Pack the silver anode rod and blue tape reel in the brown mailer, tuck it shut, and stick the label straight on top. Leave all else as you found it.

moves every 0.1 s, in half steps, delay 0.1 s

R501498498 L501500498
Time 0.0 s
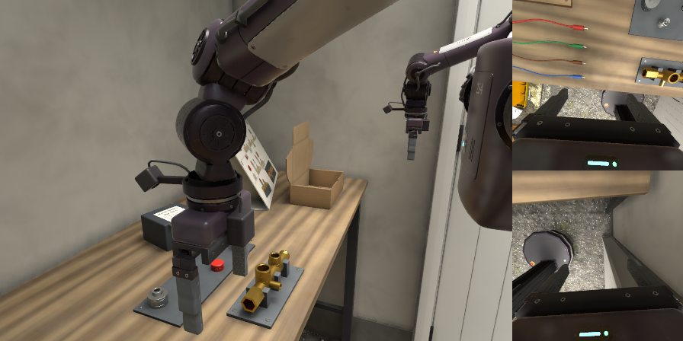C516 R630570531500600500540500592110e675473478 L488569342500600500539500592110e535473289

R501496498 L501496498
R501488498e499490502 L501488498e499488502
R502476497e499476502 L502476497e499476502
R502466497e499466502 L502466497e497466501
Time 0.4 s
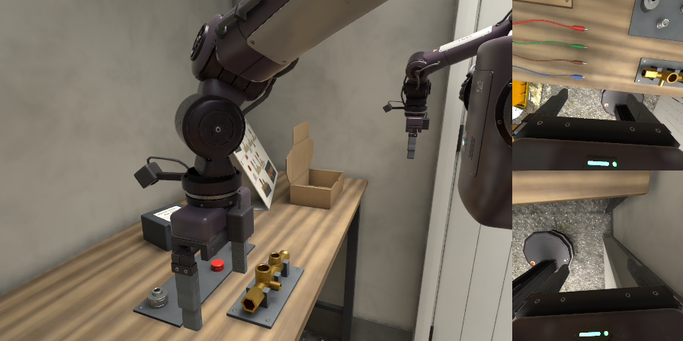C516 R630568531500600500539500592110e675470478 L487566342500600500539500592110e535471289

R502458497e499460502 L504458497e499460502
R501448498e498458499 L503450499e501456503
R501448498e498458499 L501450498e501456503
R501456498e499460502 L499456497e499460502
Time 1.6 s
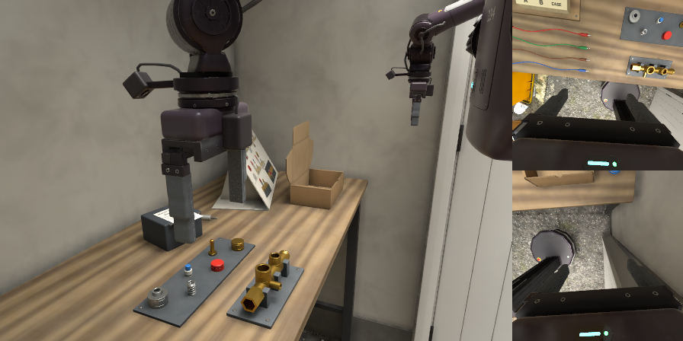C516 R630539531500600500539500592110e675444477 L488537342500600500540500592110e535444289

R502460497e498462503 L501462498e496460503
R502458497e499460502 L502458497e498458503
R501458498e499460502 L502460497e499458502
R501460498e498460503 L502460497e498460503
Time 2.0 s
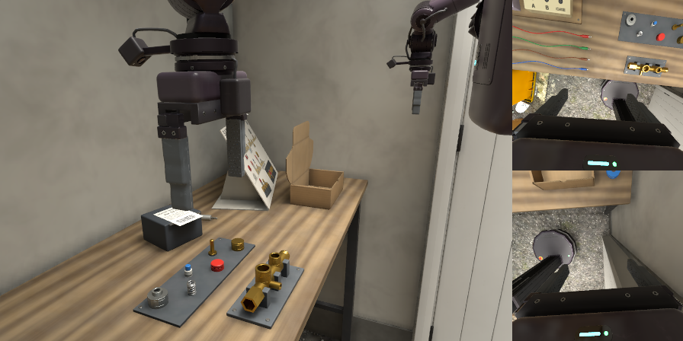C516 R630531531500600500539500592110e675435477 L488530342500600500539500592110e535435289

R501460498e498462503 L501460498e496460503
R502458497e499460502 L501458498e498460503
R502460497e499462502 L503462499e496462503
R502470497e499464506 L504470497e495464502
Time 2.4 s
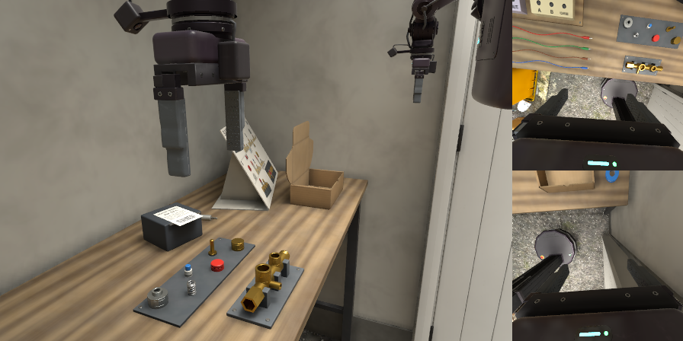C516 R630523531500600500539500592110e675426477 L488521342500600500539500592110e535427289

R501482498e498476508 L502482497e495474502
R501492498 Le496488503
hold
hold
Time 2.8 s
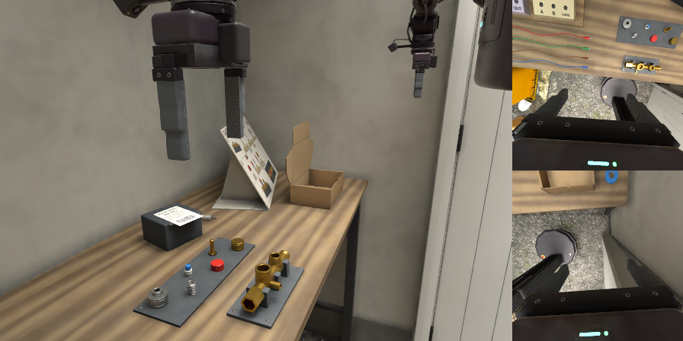C516 R630521531500600500540500592110e675423478 L488519342500600500539500592110e534423289

hold
hold
B501500500
B506498502
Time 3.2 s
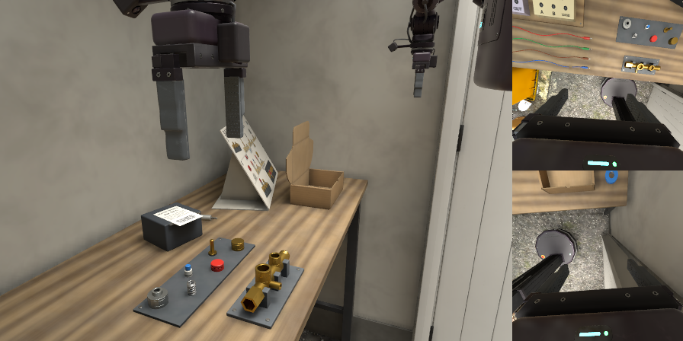C516 R630521531500600500539500592110e675423478 L488519342500600500539500592110e534423289

B516496504
B526494507
B535492510
B542490512
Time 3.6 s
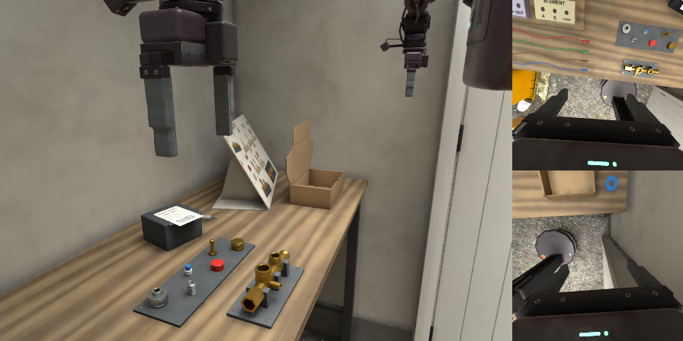C516 R620520537500600500538500593110e665423485 L481519345500600500538500593110e528423294

B547488513
B549488513
B548489513
B545490512
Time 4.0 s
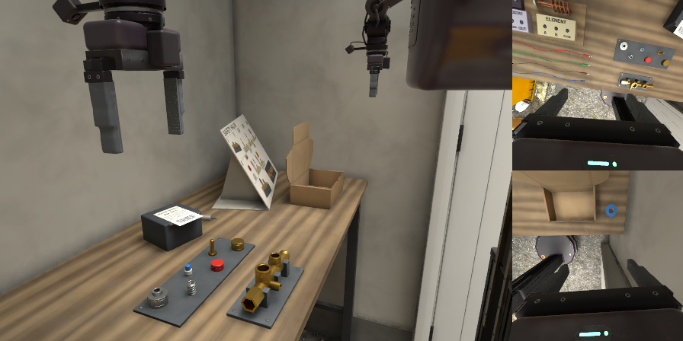C516 R594521551500600500534500594110e643423500 L463519353500600500534500594110e514423303

B540490511
B532492509
B523494507
B513497504
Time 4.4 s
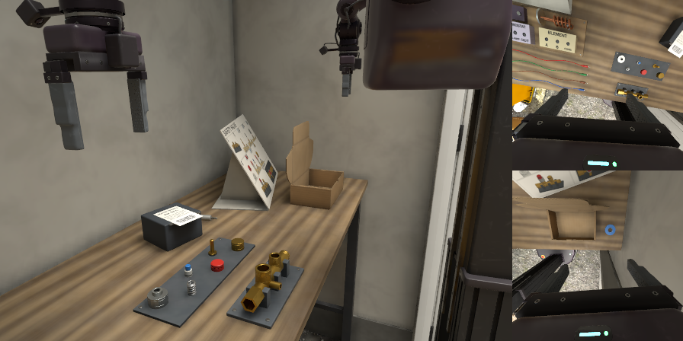C516 R577521559500600500531500595110e627423509 L452519358500600500531500595110e504423309

hold
hold
hold
hold
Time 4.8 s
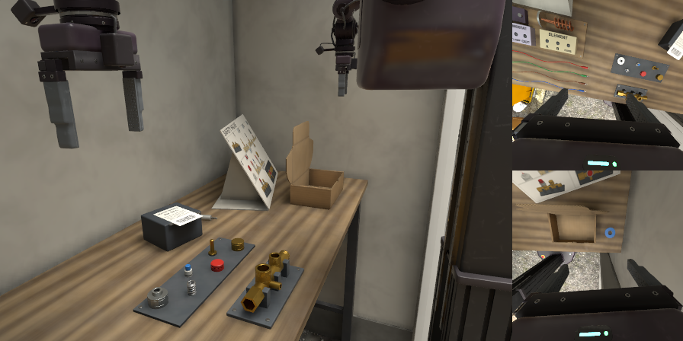C516 R577520558500600500531500595110e627423509 L452519357500600500531500595110e504423309

hold
hold
hold
hold
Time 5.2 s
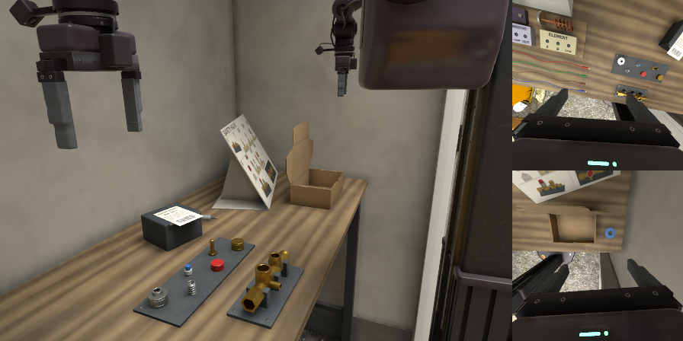C516 R576521559500600500531500595110e626423510 L451519358500600500531500595110e503423310

hold
hold
hold
L498500495
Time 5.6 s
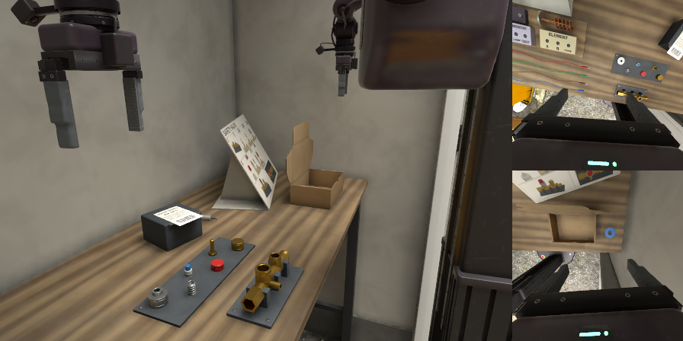C516 R577520559500600500531500595110e626423510 L452519357500600500531500595110e503423309

L495502488502498501500
L496504479503496504500
L496506470504494505500
L496510461504494505500
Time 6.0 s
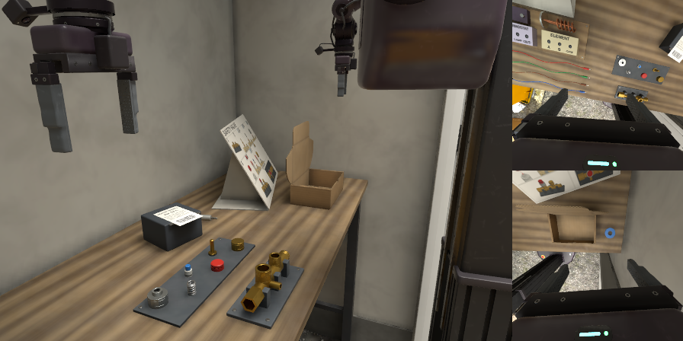C516 R576521559500600500531500595110e626423510 L450520354498600502528499596110e505426306

L496516457504492505500
L497520455506492506500e523526467
L498528453509492505500e528534463
L504536456509492505500e530542459
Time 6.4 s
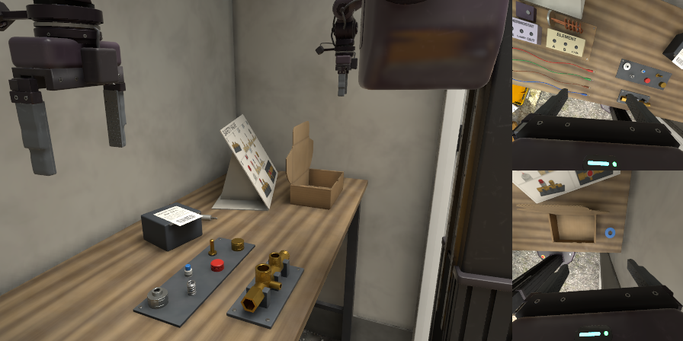C516 R576521559500600500531500595110e626423510 L449526343494600507522494597110e511432298

L508544461509492505500
L512552470511494504500
L517564482512494502500
L521570500513498501500e520580472
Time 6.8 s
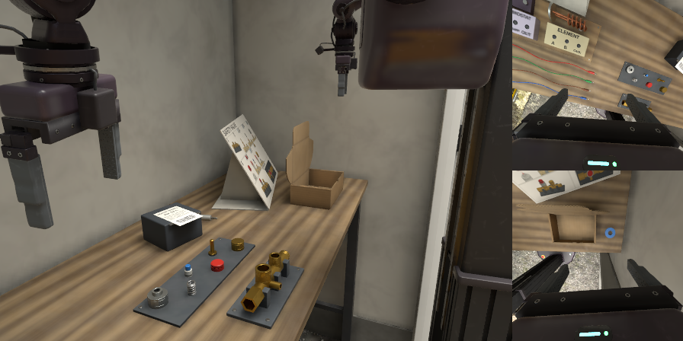C516 R576520559500600500531500595110e626423510 L451537338491599515518487598110e517446289

L526576519515502502500e518588480
L530580542515506502500
Re497500501 L530580565516510500500e505604498
L535578586516514500500e497604510
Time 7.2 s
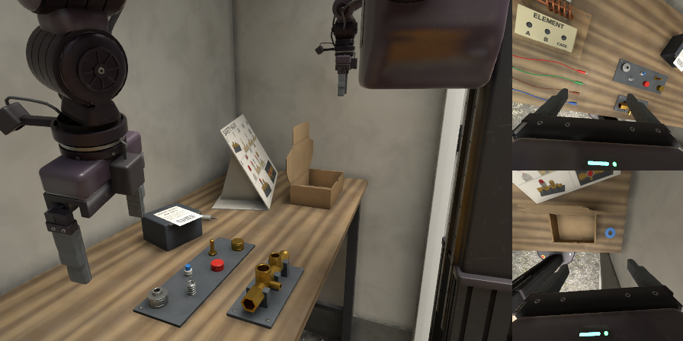C516 R576520559500600500531500595110e626423510 L457554347493596526522476595110e520467286

L534568612517520503500e487604523
L538562629517524503500e481602535
L540550643516528504500e472596546
L544536655515532506500e465590558
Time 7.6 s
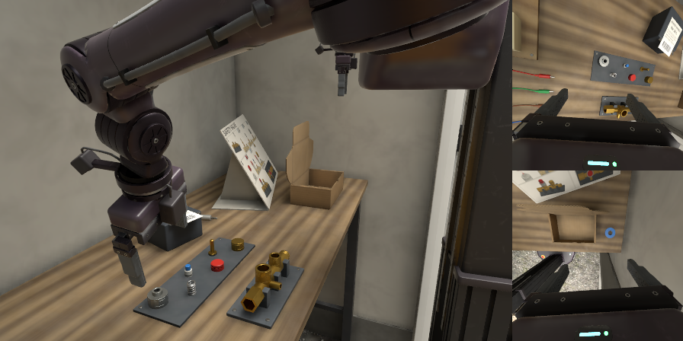C516 R576520559500600500531500595110e626423510 L465568375497592539539465585110e515489294

L549520660513536510500e460578567
L555508661514540512500e456568576
L560498657513542514500e453556581
L563488647509544517500e452544586
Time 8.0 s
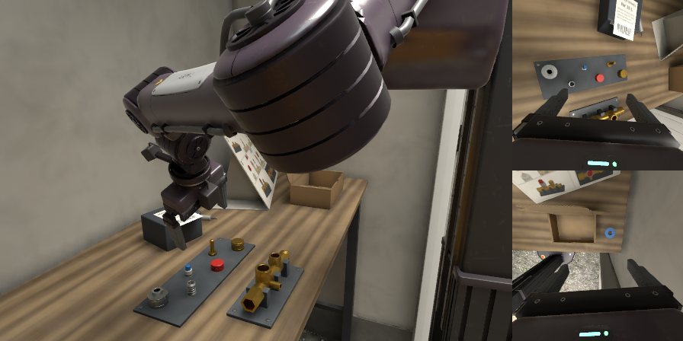C516 R576521559500600500531500595110e626423510 L476571410502588548565462566110e506504310

L566480637507544520500e453532588
L568476625507542520500e456524588
L567474610506540522500e458514584
L565472593505540524500e462506582
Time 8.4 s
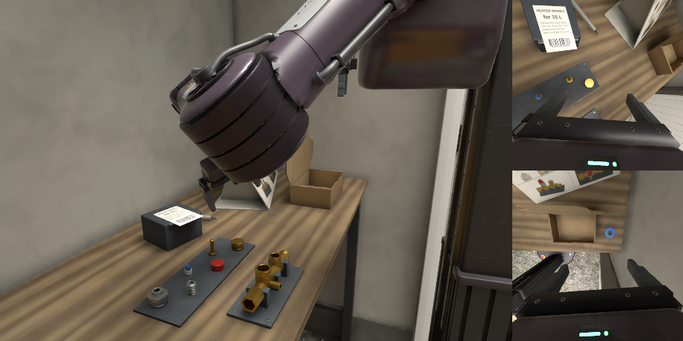C516 R576521559500600500531500595110e626422510 L490567439505586551587472539110e496510329

L563474581504538523500e466498577
L557476566504534523500e472494571
L552480554502530522500e476492564
L546482544501526519500e481492558
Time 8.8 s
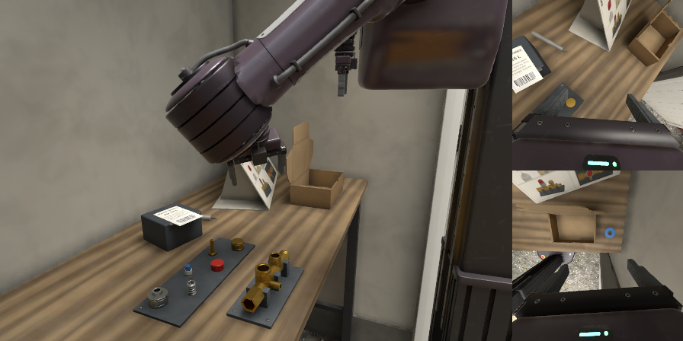C516 R576521559500600500531500595110e626423510 L504561456503586551599489511110e490509345

L538484535502522517500e484488549
L530488524501518514500e488488539
L524492515501514510500e491492529
L516494509501510507500e496496520
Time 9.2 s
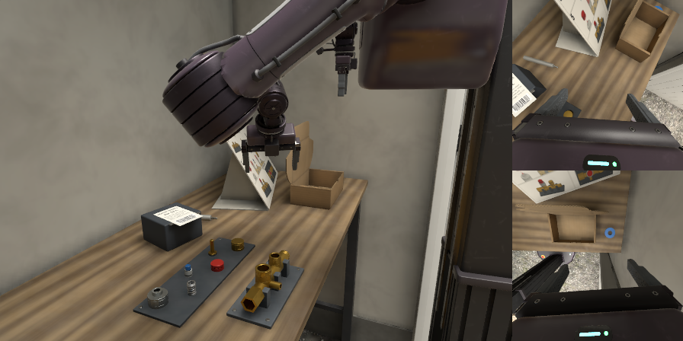C516 R576521559500600500531500595110e626422510 L510559461501586551600499500110e487507353

L510496503e498498512
hold
hold
hold
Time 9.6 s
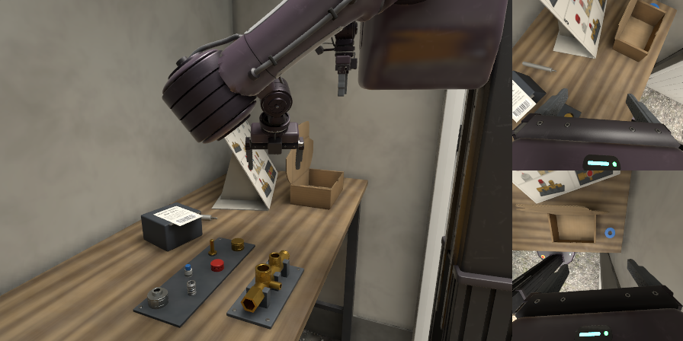C516 R576521559500600500531500595110e626422510 L511559462501586551600500498110e487506354

hold
hold
L501498494
hold
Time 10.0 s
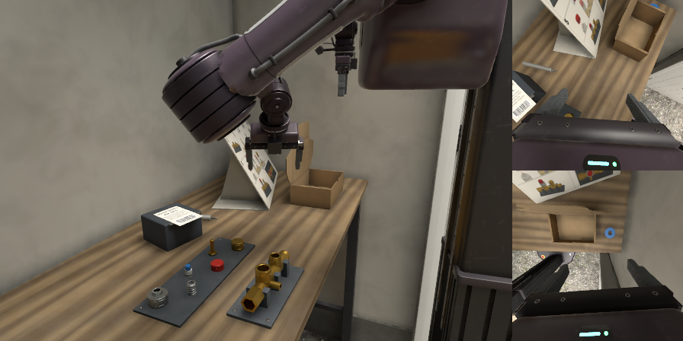C516 R576521559500600500531500595110e626422510 L511559462501586551600500498110e487506354

L502498497
hold
hold
R507522504503502506472
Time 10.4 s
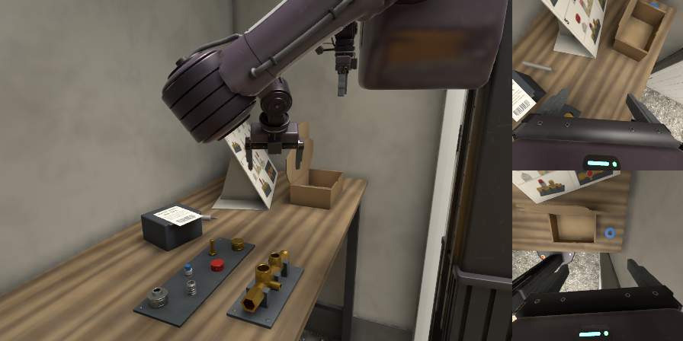C516 R576521559500600500531500595110e626422510 L511559462501586551600500498110e487506354

R515548510505504512500
R518570517506506515500
R517584519506506515500
R514592519506504515500
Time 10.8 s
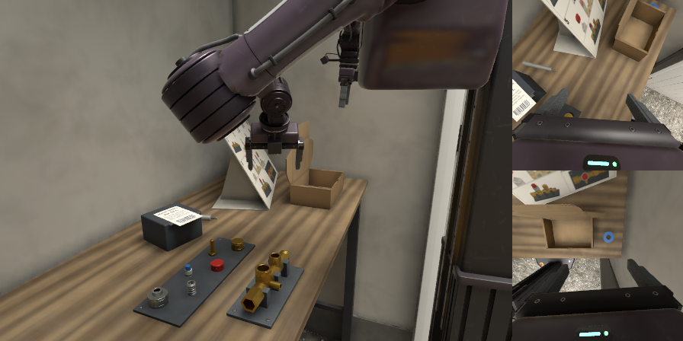C516 R580538563489599504535500594091e629428511 L511559462501586551600500498110e487506354

R513592518507504513500
R511592517507504513500
R511590517505504512500
R510590519506504510500
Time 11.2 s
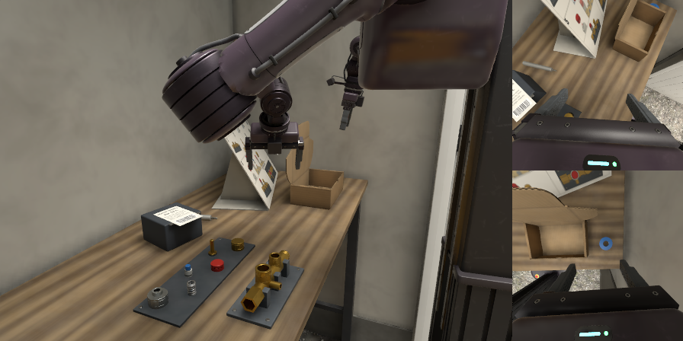C516 R582559568480598508538500593082e629437517 L511559462501586551600500498110e487506354

R510592519506504510500
R508592518505504512500
R508588518506504510500
R506570515505504507500
